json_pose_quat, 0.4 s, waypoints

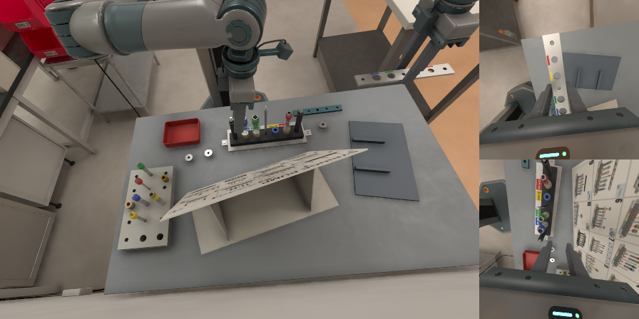R 639 -98 197, -3 -13 -99, 97 -25 0, 36. L 671 360 207, -1 0 -100, 97 -25 -1, 36. Camera 992 -161 659, -47 6 -88, 32 94 -10
{"right": {"position": [0.639, -0.098, 0.197], "rotation": [0.043, 0.789, 0.611, -0.054], "gripper": 0.036}, "left": {"position": [0.671, 0.360, 0.207], "rotation": [0.003, -0.790, -0.613, 0.001], "gripper": 0.036}}

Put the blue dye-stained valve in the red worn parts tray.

{"right": {"position": [0.612, 0.007, 0.191], "rotation": [0.055, 0.787, 0.610, -0.072]}, "left": {"position": [0.671, 0.359, 0.207], "gripper": 0.000}}
